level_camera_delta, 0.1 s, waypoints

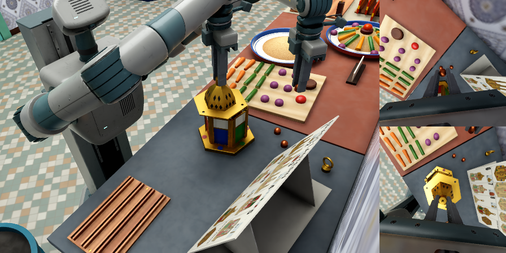R 46 536 795, -1 100 0, 35 0 -94, 23. L 291 597 819, 0 100 0, 23 0 -97, 22. Base. Camera 794, -5 67 74, 100 8 0

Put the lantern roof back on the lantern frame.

R518515528500500499477 L501500500501500500493 B500500500
